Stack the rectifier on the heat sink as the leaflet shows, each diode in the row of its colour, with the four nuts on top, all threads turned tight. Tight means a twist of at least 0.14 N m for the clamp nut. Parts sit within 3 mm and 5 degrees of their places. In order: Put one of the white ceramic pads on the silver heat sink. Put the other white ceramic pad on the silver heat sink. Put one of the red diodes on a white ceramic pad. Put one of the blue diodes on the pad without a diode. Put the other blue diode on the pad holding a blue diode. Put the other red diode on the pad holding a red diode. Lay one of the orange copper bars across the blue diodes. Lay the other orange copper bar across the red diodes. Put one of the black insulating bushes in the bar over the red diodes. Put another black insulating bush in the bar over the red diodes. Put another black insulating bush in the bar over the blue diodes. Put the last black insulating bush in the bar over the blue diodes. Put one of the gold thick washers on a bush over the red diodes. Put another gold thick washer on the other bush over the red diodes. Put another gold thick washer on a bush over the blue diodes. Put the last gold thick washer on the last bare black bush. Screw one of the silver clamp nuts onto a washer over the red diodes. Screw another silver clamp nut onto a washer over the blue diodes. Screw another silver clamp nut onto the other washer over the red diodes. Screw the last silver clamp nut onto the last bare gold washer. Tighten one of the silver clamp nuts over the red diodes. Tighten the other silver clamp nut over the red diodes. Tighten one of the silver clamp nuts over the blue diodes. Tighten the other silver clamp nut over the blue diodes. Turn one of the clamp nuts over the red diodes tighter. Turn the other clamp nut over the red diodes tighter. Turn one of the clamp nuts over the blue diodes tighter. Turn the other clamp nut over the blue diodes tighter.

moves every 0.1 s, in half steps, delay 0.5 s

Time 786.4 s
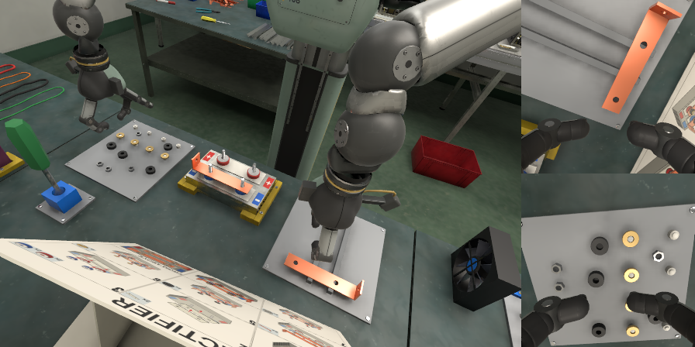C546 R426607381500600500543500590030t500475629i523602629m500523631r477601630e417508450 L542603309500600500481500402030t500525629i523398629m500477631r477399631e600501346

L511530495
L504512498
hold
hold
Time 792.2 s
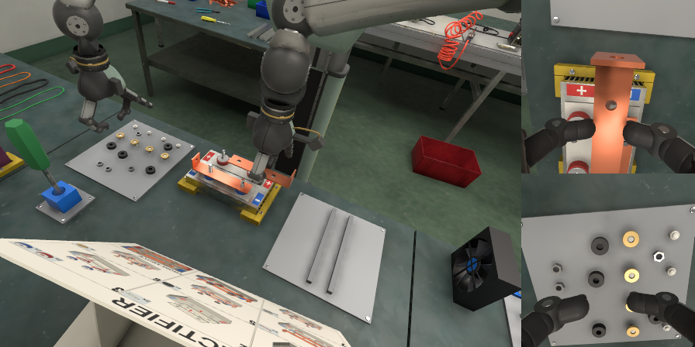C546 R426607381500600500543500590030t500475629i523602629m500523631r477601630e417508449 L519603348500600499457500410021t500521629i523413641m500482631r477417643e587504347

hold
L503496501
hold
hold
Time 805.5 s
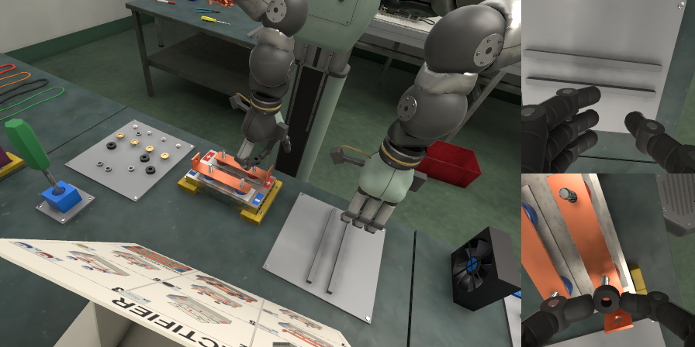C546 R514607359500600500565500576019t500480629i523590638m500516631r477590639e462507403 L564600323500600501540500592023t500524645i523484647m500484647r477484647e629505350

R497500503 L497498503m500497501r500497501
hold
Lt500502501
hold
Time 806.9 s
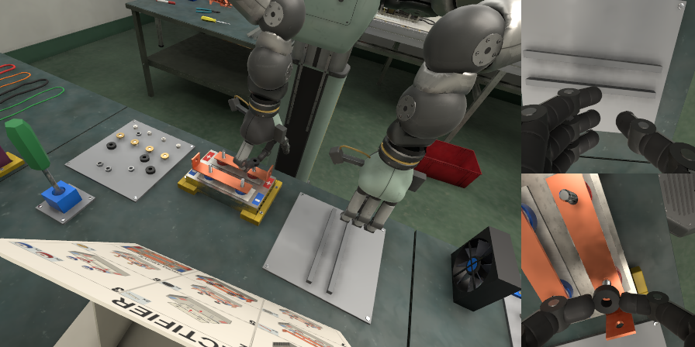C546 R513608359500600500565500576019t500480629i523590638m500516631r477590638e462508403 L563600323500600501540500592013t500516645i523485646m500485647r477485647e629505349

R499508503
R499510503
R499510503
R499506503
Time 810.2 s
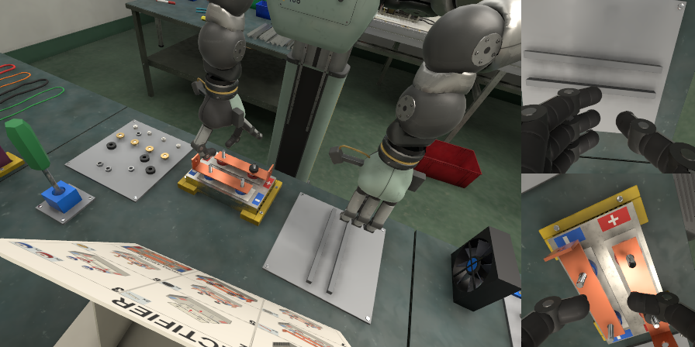C546 R490602360500600500570500571030t500476629i523602630m500523631r477600631e446504414 L563600323500600501540499592013t500516645i523485646m500485647r477485647e629505349

R433560507501504502500 L499498503
R457572506
R472570506
R484550503498500501500e501524493
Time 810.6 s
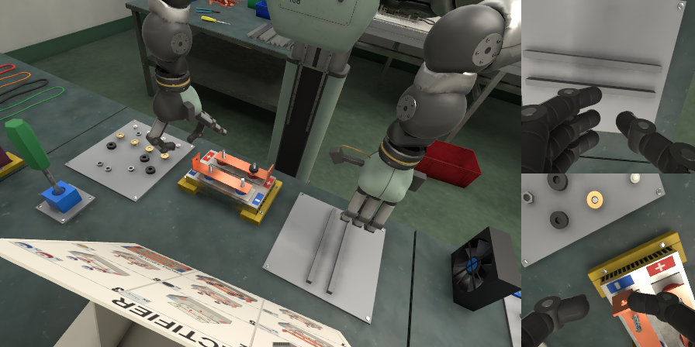C546 R468603362501600500575500566030t500475629i523602630m500523631r477601631e435503423 L563600324500600501540500592013t500516645i523485646m500485647r477485647e629505350

R491530504
R497512503
hold
hold
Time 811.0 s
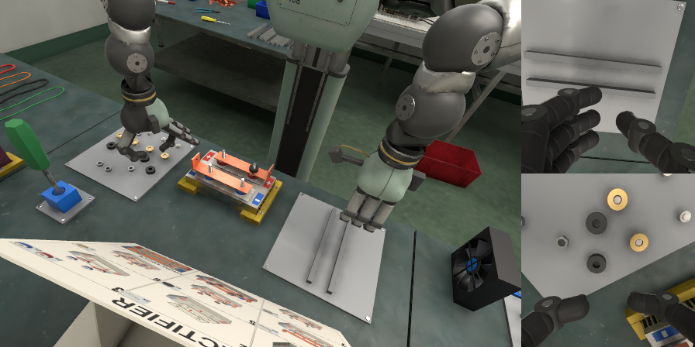C546 R453612363500600500577499563030t500475629i523602630m500523631r477601631e430511426 L563600324500600501540500592013t500516645i523485646m500485647r477485647e629505350

R501498502
R501500502500502500500
R500502500500506500500
R500504500500510500500
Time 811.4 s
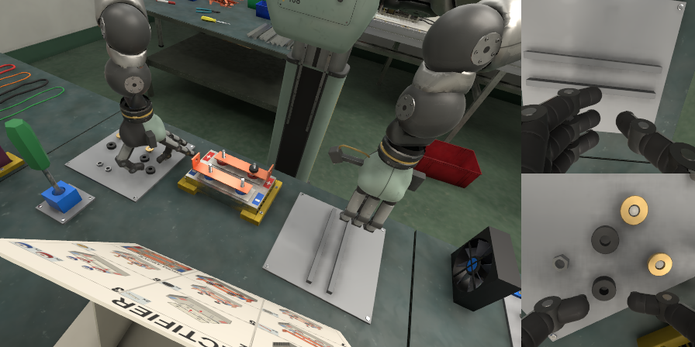C546 R450623364500600500577500564030t500475629i523602630m500523631r477601631e430514426 L563600324500600501540500592013t500516645i523485646m500485647r477485647e629505350

R498504501500512500500
R499506503500510500500
R501508502
R501510502
R501510502
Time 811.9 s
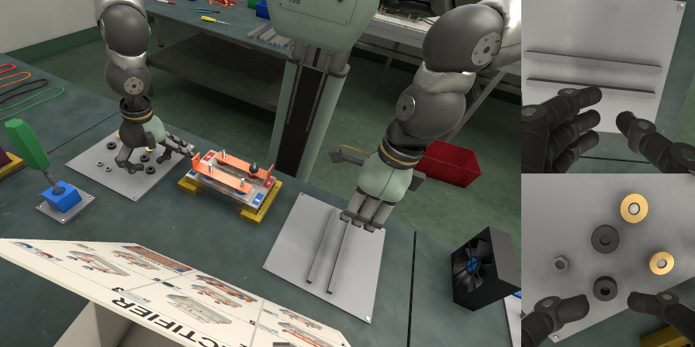C546 R450623363500600500579500561030t500475629i523602630m500523631r477601631e430515426 L563600324500600501540499592013t500516645i523485646m500485647r477485647e629505350

R501508502
R499508503
R499506503
hold
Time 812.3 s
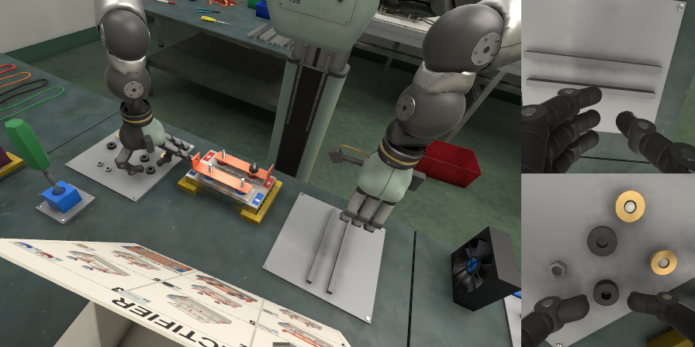C546 R450625363500600500583500556030t500475629i523602630m500523631r477601631e431516425 L563600324500600501540499592013t500516645i523485646m500485647r477485647e629505350

hold
Rt500502500m500498500r500502498
Rt500505500m500495500
Rm500495500
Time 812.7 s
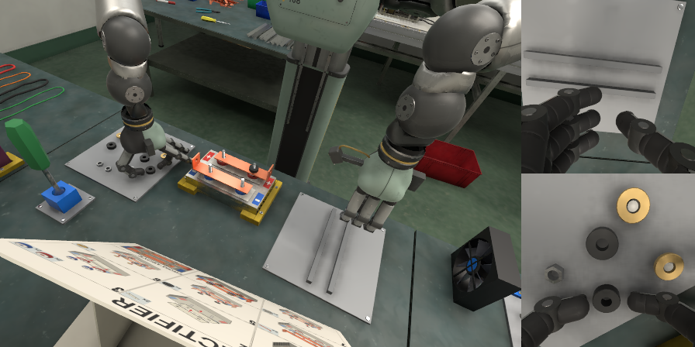C546 R450628363500600500583500556030t500475629i523602630m500523631r477601631e431518425 L563600324500600501540500592013t500516645i523485646m500485647r477485647e629505350

Rm500495500r500502498
Rt500503500m500495500
hold
Rt500498500m500499499
Rt500500499i500498502m500496498r500501499
Ri500495504r500498502
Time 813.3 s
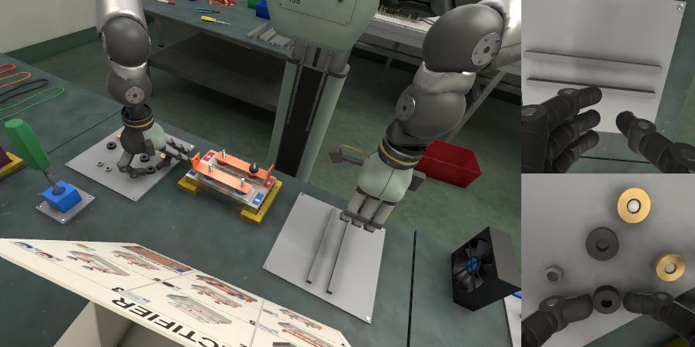C546 R450628363500600500583500556022t500479629i523602630m500519631r477600631e431518425 L563600324500600501540499592013t500516645i523485646m500485647r477485647e629505350

Rt500503498i500494505m500496498r500496503
Rt500503499i500494505m500496499r500496503
Ri500494505
Rr500496503
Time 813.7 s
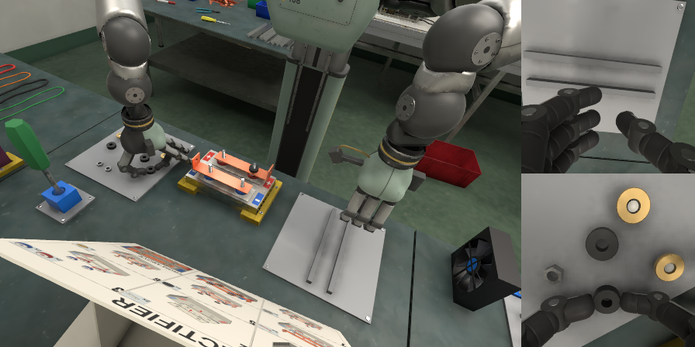C546 R450628363500600500583500556020t500479629i523602630m500517631r477600632e431518425 L563600324500600501540500592013t500516645i523485646m500485647r477485647e629505350

R501496502498500501500t500503499i500496503r500495503
R499488503
R501472502m500496498r500497502
R505448502r500496502
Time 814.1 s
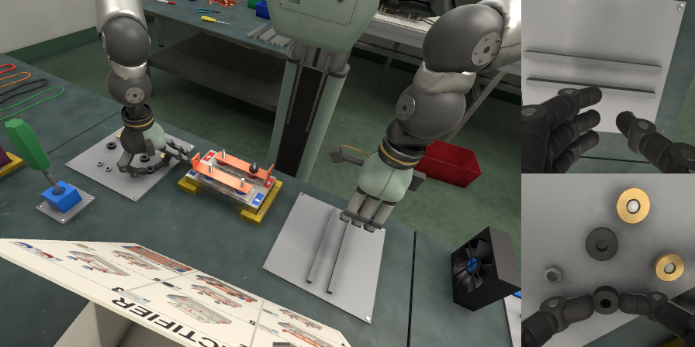C546 R450628363500600500583500556018t500480628i523598633m500515630r477595635e431518425 L563600324500600501540500592013t500516645i523485646m500485647r477485647e629505350

R512426503
R522412506
R535414507
R560434509500496500500e518462490
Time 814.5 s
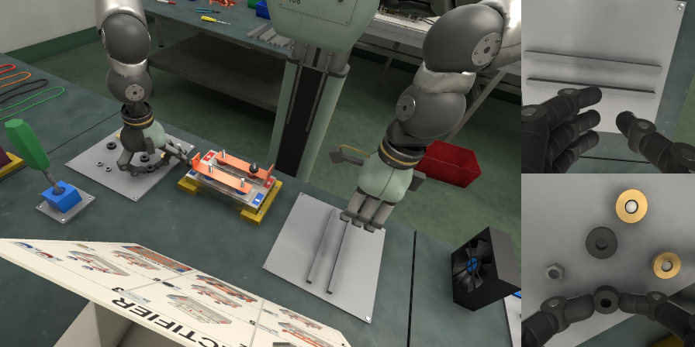C546 R450626363500600500583500556018t500480629i523593637m500515631r477590638e431517425 L563600324500600501540499592013t500516645i523485646m500485647r477485647e629505350

R583456510500494500500e527472477 L501498502
R596478511502494499500e532486469
R599494512502494499500
R601500513500494500500
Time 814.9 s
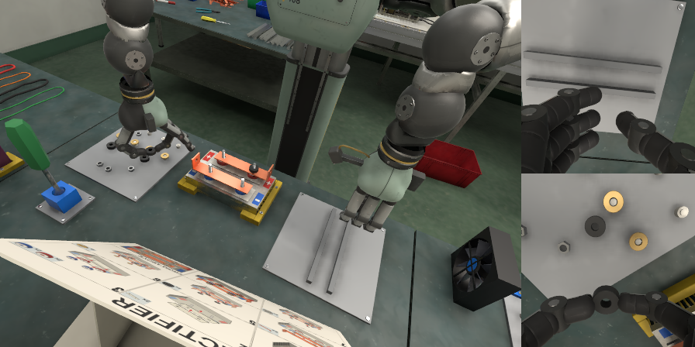C546 R453612363500600499583501556018t500480629i523591639m500515631r477587640e430509428 L563600324500600501540499592013t500516645i523485646m500485647r477485647e629505350

R597502513500494500500
R584510512499494498500
R567520510499496498500
R535524507
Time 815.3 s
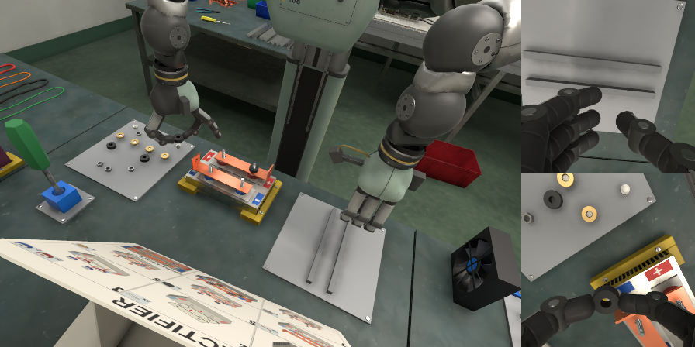C546 R469601365500600500581500559018t500480629i523591639m500515631r477587640e434503425 L563600324500600501540499592013t500516645i523485646m500485647r477485647e629505350

R509522505
R497514503
hold
hold
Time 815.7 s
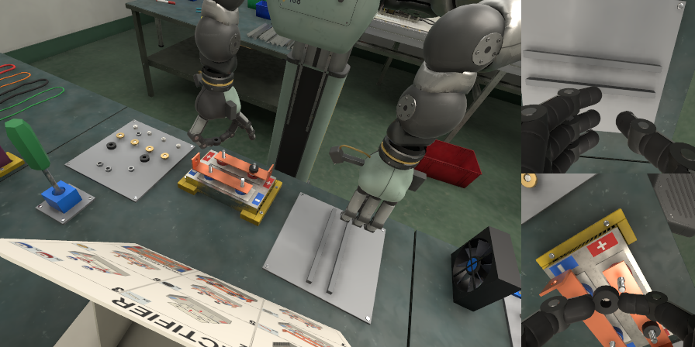C546 R492603368500600500578500563018t500480629i523591639m500515631r477587640e442504417 L563600324500600501540500592013t500516645i523485646m500485647r477485647e629505350

R501498502
hold
R501504502
R499508503
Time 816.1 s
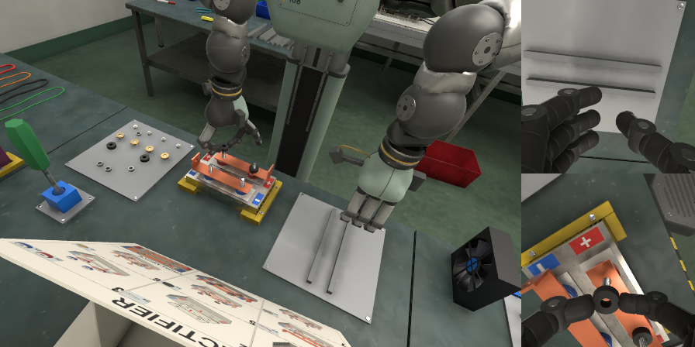C546 R494607368500600500577500563018t500480629i523591639m500515631r477587640e444507414 L563600324500600501540499592013t500516645i523485646m500485647r477485647e629505350

R499508503
R499508503
R500510504
R500510504
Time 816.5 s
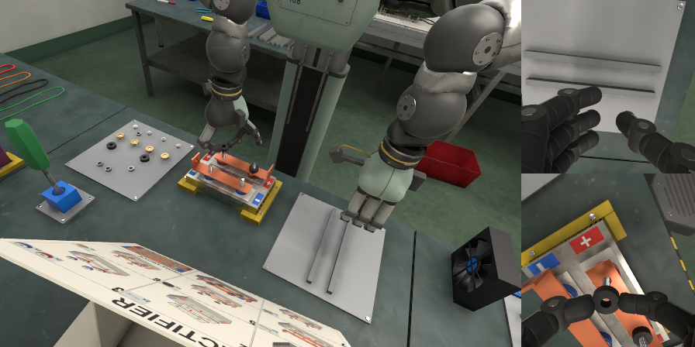C546 R495607368500600500577500563018t500480629i523591639m500515631r477587640e444507414 L563600324500600501540500592013t500516645i523485646m500485647r477485647e629505350

R499510503
R499510503
R499508503
R499508503e507500495
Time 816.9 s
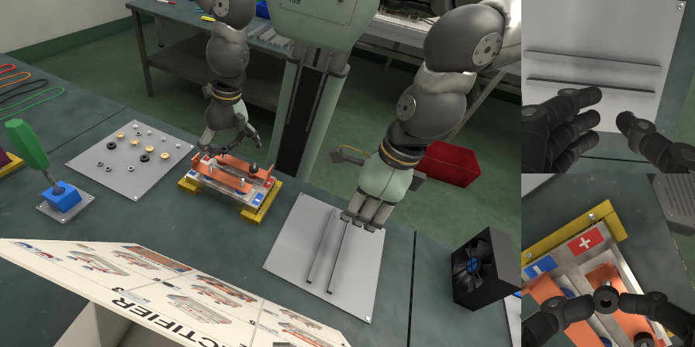C546 R495610368500600500577500563018t500480629i523591639m500515631r477587640e444509414 L563600324500600501540499592013t500516645i523485646m500485647r477485647e629505350

R499510503
R501508502
hold
hold
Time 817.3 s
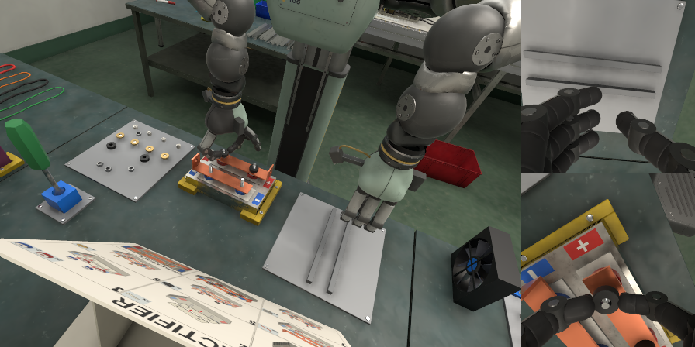C546 R495612368500600500577500563018t500480629i523591639m500515631r477587640e444510413 L563600324500600501540499592013t500516645i523485646m500485647r477485647e629505350

hold
Rt500501499i500501499m500498499
Rt500499500i500501500m500499500
Ri500501500m500501500
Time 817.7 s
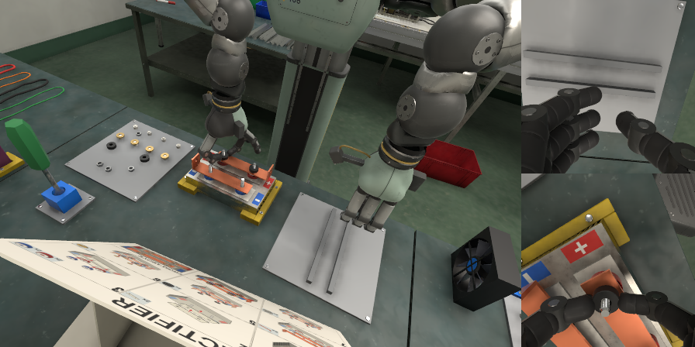C546 R495614368500600500577500563018t500480629i523591639m500515631r477587640e445511413 L563600324500600501540500592013t500516645i523485646m500485647r477485647e629505350

Rt500499500
Rt500499500m500501500
Rt500498500m500502500
Rt500497500m500503500
Rt500498500
Rt500499500m500501500
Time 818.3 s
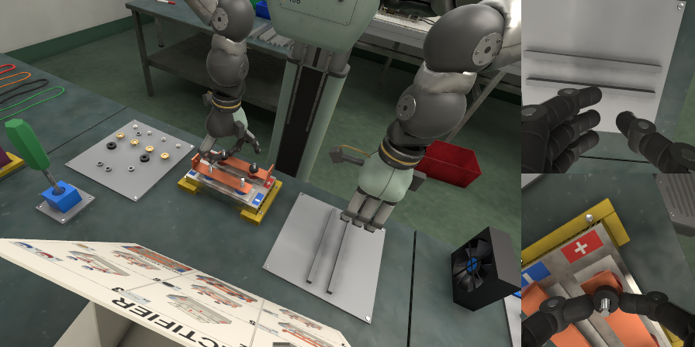C546 R495614368500600500577500563019t500479629i523590639m500516631r477587640e445511413 L563600324500600501540499592013t500516645i523485646m500485647r477485647e629505350

Rt500501500
R499494503
R499486503
R499470503i500506496m500501500r500507496
R499450503i500509493r500510494
R485446504500490500500t500498501m500504500r500512492
R460458508500476500500i500506495r500509493
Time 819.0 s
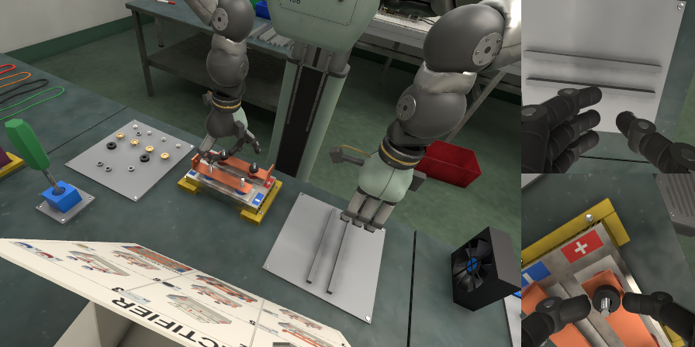C546 R495614368500600500577500563025t500477628i523590639m500519631r477587640e445511413 L563600324500600501540499592013t500516645i523485646m500485647r477485647e629505350

R437476510500460500500i500505495r500506495
R420492510500450500500
R411498512500444500500t500499500i500503497r500502498
R409498511500442500500e466482543
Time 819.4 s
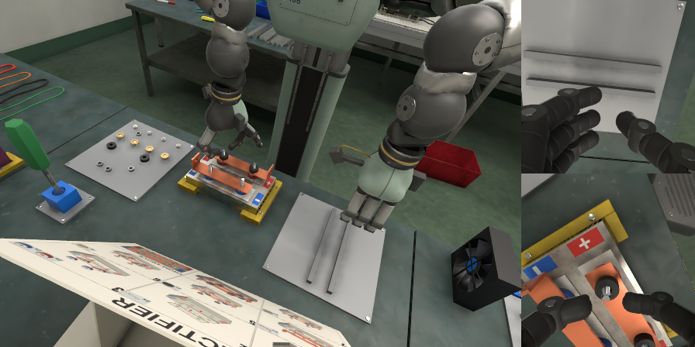C546 R495608368500600499577500563024t500478628i523594636m500520631r477592637e444507414 L563600323500600501540499592013t500516645i523485646m500485647r477485647e629505350

R410500513500442500500r500501499
R411500512500444500500
R411500512500444500500
R410500513498444501500
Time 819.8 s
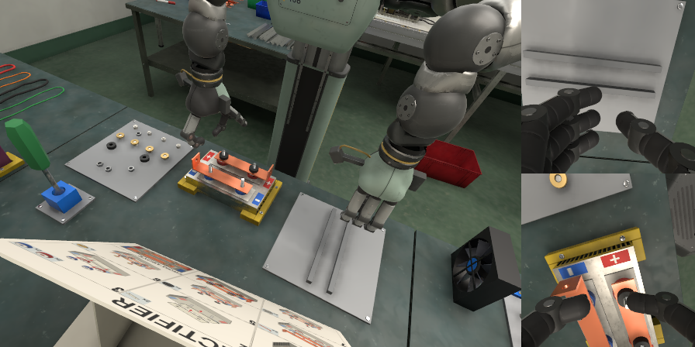C546 R485602369500600499561500579029t500476629i523600631m500523631r477601631e438502421 L563600324500600501540500592013t500516645i523485646m500485647r477485647e629505350

R414502513498444501500e478504531
R417502509501444502500e482512523
R426518510501452502500e479532518
R432540509500466500500e481542511
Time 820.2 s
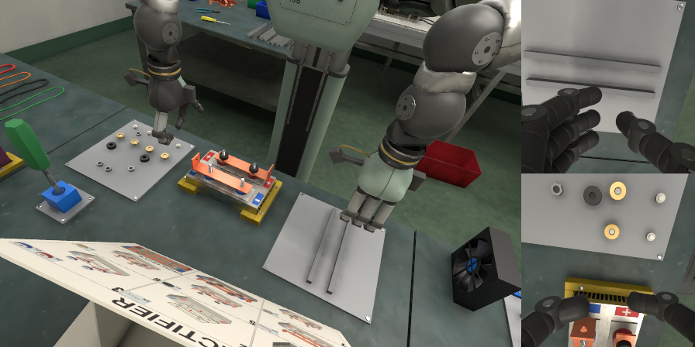C546 R462603371501600500517500598030t500476629i523602629m500523631r477602629e430499431 L563600324500600501540500592013t500516645i523485646m500485647r477485647e629505350

R447562508500482500500e487546501
R464576507e489560496
R478568505
R486548504498500501500
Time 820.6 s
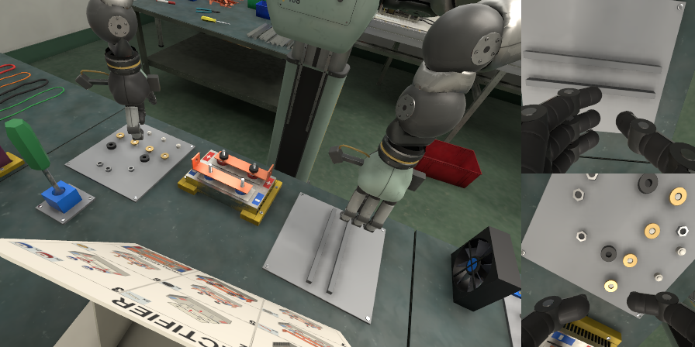C546 R443603373501600500475500597030t500476629i523602629m500523631r477603629e425500439 L563600324500600501540500592013t500516645i523485646m500485647r477485647e629505350

R494522502
R499506503
hold
hold
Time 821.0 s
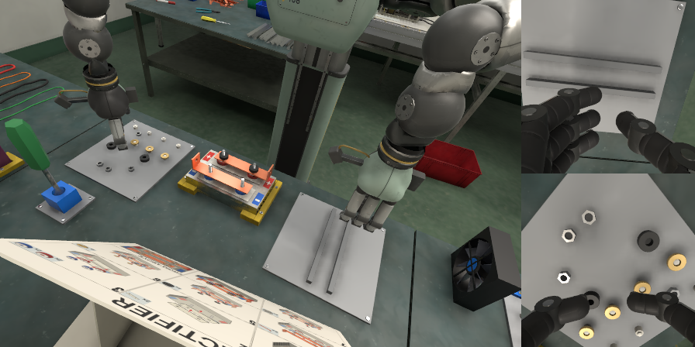C546 R431614375501600501459500591030t500476629i523602629m500523631r477603629e421510441 L563600324500600501540500592013t500516645i523485646m500485647r477485647e629505350

hold
hold
hold
R503498503
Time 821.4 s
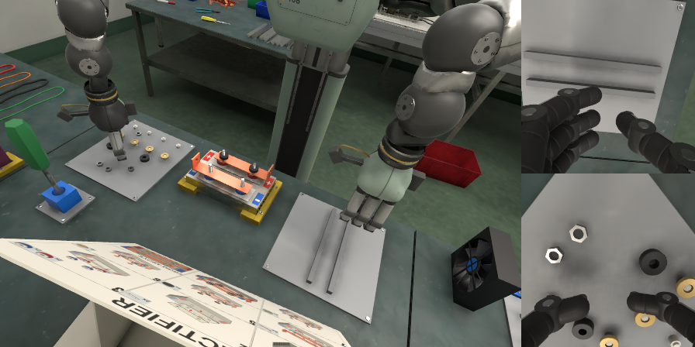C546 R428623375501600500459500591030t500476629i523602629m500523631r477603629e420515440 L563600324500600501540500592013t500516645i523485646m500485647r477485647e629505350

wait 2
R503498501
R513498501500498500500
R528498499500494500500
R547500497500492500500
R561500496500490500500
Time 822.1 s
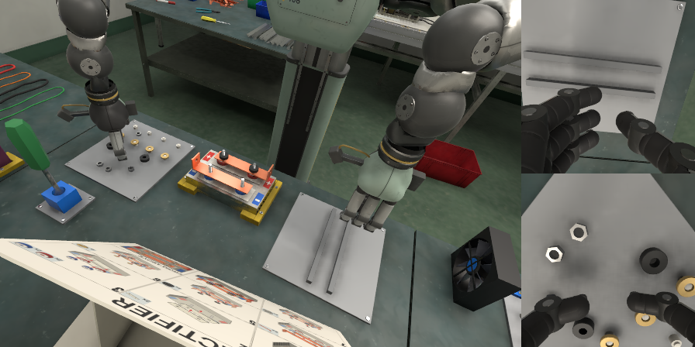C546 R429623375500600500459500591030t500476629i523602629m500523631r477603629e420515440 L563600324500600501540500592013t500516645i523485646m500485647r477485647e629505350

R553498497500490500500
R534498498
R515498500500498500500
hold
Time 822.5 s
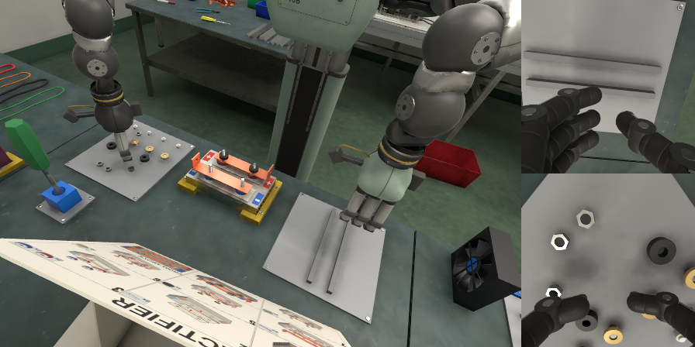C546 R432623375500600500457500590030t500476629i523602629m500523631r477603629e421515439 L563600324500600501540499592013t500516645i523485646m500485647r477485647e629505350

R501498502
hold
R501500502
R501502502
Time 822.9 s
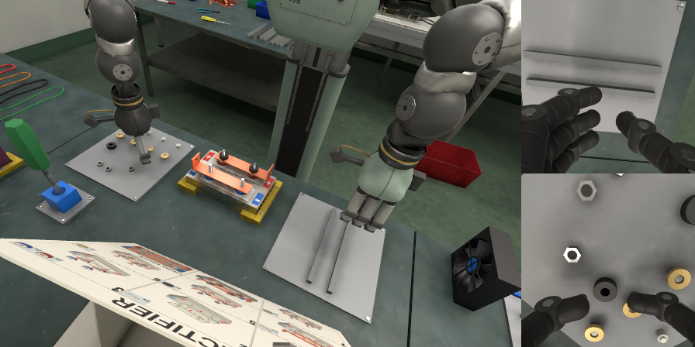C546 R442623374500600500451500587030t500476629i523602629m500523631r477603629e423515436 L563600324500600501540499592013t500516645i523485646m500485647r477485647e629505350

R501506502
R499508503
R499508503
R501506502
R501508502
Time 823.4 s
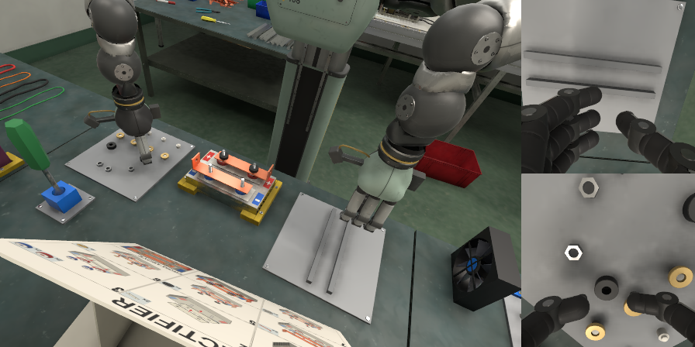C546 R443623374500600500451500587030t500476629i523602629m500523631r477603629e423515436 L563600324500600501540500592013t500516645i523485646m500485647r477485647e629505350

R501508502
R501508502
R501508502
R499506503i500499501
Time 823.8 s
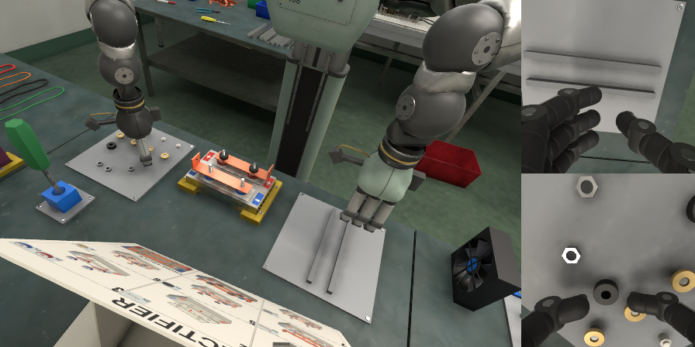C546 R443625374500600500451500587030t500476629i523602629m500523631r477603629e423516435 L563600324500600501540499592013t500516645i523485646m500485647r477485647e629505350

R499502503
hold
R501500502t500504500i500501500m500496500
Rt500505500m500495500
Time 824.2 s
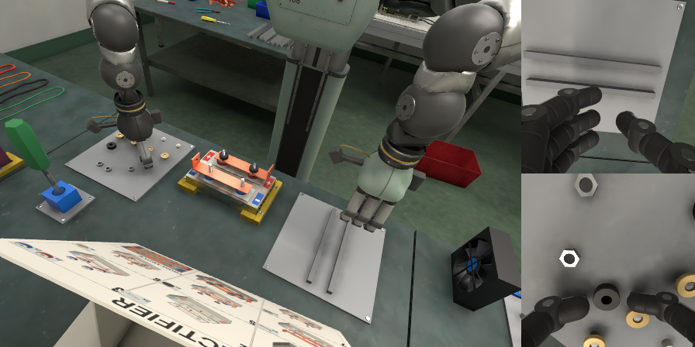C546 R443627373500600500451500587030t500476629i523602629m500523631r477603629e423517435 L563600324500600501540500592013t500516645i523485646m500485647r477485647e629505350

Rm500495500
Rt500504500m500495500
hold
Rt500498499m500499499
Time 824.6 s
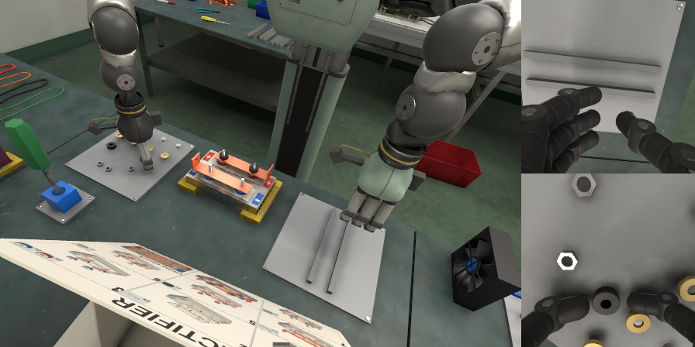C546 R443628374500600500451500587030t500476629i523602630m500523631r477603629e424517434 L563600324500600501540500592013t500516645i523485646m500485647r477485647e629505350

Rt500500499i500496503m500496498r500496504
Ri500494505r500494505
Rt500502499i500494505m500496499r500494505
Rt500503499i500494505r500494505
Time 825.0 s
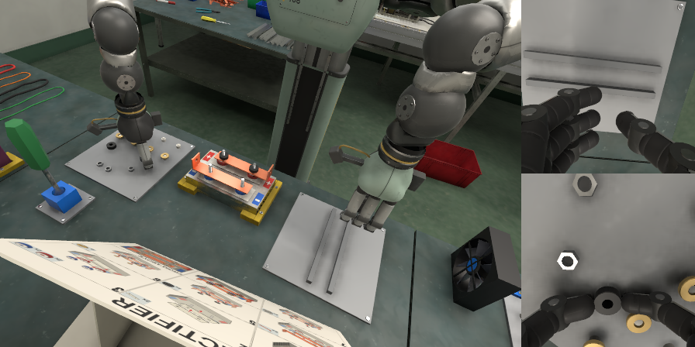C546 R443628373500600500451500587020t500480629i523603629m500518631r477603629e424518434 L563600324500600501540500592013t500516645i523485646m500485647r477485647e629505350

Ri500494505r500494505
Ri500494505m500496499r500494505
Ri500494505r500494505
R503492501t500503499i500495504r500495504
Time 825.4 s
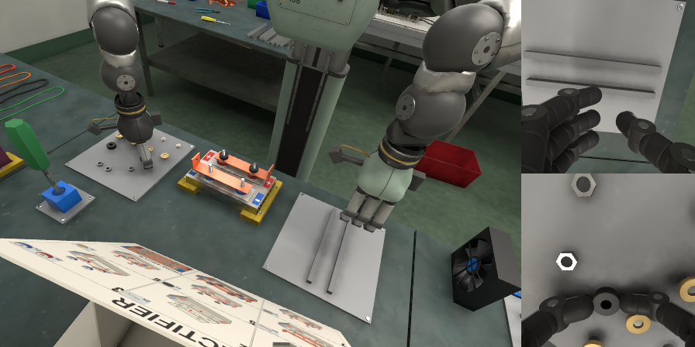C546 R443628374500600500451500587019t500479629i523600631m500516630r477601630e424518434 L563600324500600501540499592013t500516645i523485646m500485647r477485647e629505350

R503482501
R504460500
R510434498
R517414495
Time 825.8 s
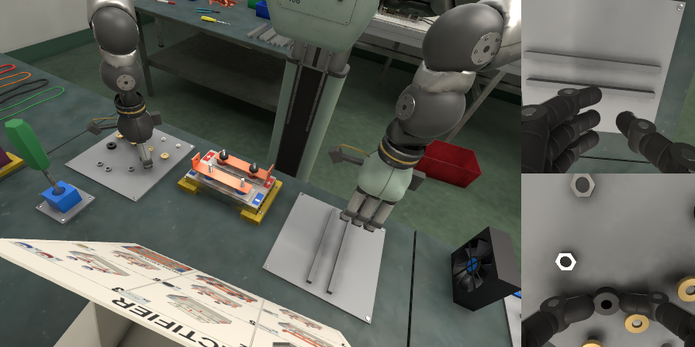C546 R442628374500600501451499587019t500480629i523598633m500516631r477599633e424517434 L563600324500600501540500592013t500516645i523485646m500485647r477485647e629505350

R529408492t500502499i500501499m500497498r500502499
R548420484500502500500e524456479
R571448472500508500500i500502498r500502498
R591472463500512500500
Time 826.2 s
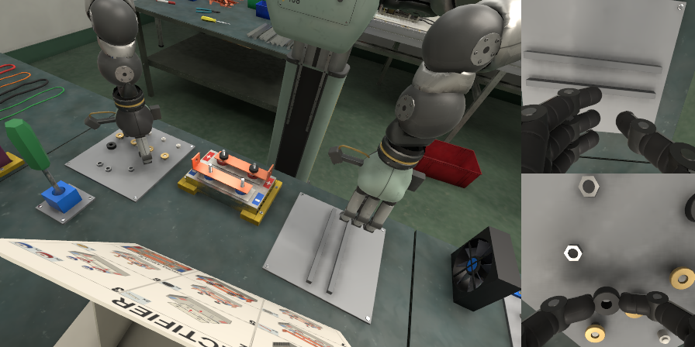C546 R443624374500600500451500587018t500480629i523594637m500516631r477593637e423515435 L563600324500600501540499592013t500516645i523485646m500485647r477485647e629505350

R597490463502512499500i500504497r500499500
R597498463502512499500r500497502
R595500464500512500500
R590504466498510501500
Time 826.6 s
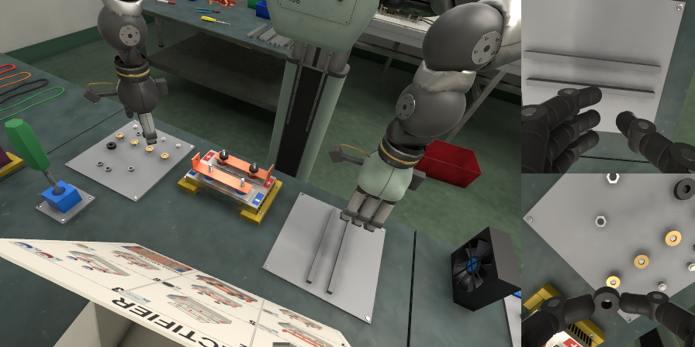C546 R452604370500600500452500588018t500480629i523592638m500516631r477594636e425505435 L563600324500600501540500592013t500516645i523485646m500485647r477485647e629505350

R581512470497508499500
R555520481499506498500
R523526492
R503522501e509510492
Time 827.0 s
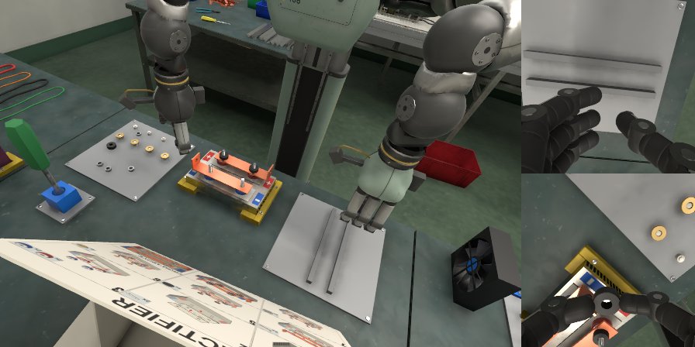C546 R470602362500600501460500592018t500480629i523592638m500516630r477593636e436505422 L563600323500600501540499592013t500516645i523485646m500485647r477485647e629505349

hold
hold
R500498504
hold
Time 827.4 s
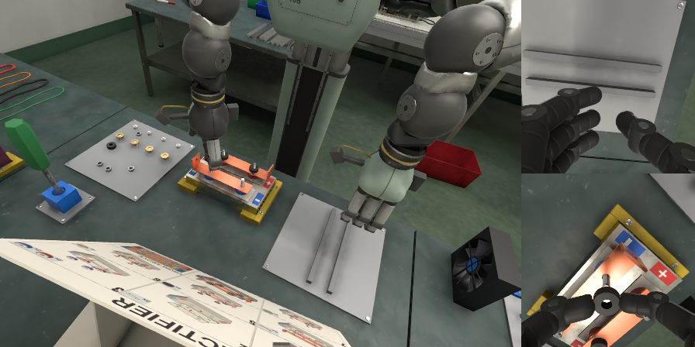C546 R488605355500600500466500594018t500480629i523593637m500516630r477591638e447508412 L564600323500600501540500592013t500516645i523485646m500485647r477485647e629505350

R499502503
R497506503
R498508505
R500508504
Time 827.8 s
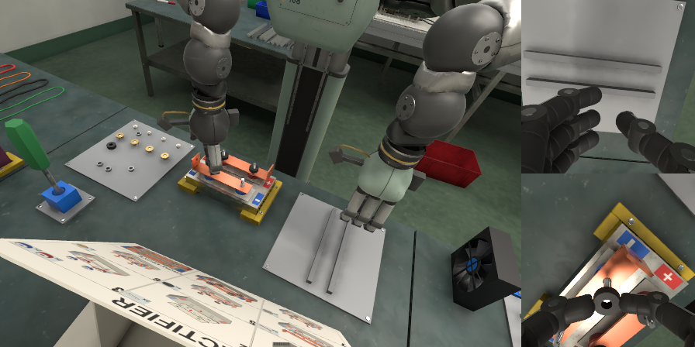C546 R488607355500600500466500594018t500480629i523593637m500516630r477591638e448509411 L563600324500600501540499592013t500516645i523485646m500485647r477485647e629505350

R501508502
R501510502
R499510503
R499510503
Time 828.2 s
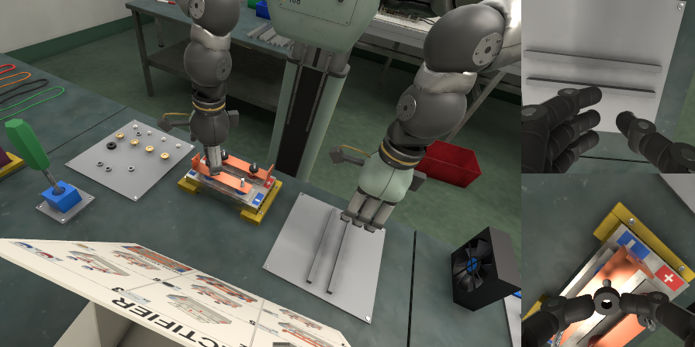C546 R488608355500600500466500594018t500480629i523593637m500516630r477591638e447509411 L563600324500600501540499592013t500516645i523485646m500485647r477485647e629505350

R499508503
R499508503
R499508503
R499510503
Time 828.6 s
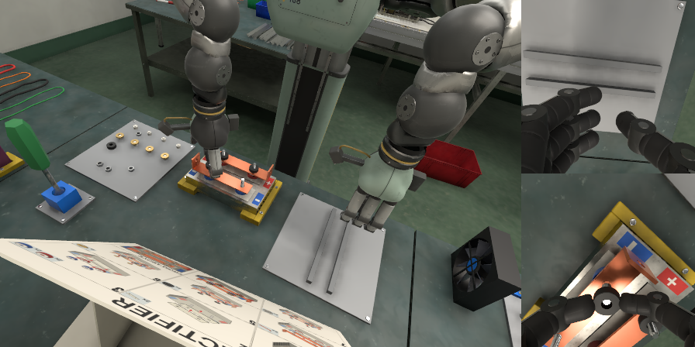C546 R488610355500600500466500594018t500480629i523593637m500516630r477591638e447511411 L563600324500600501540500592013t500516645i523485646m500485647r477485647e629505350

R499506503
hold
hold
hold
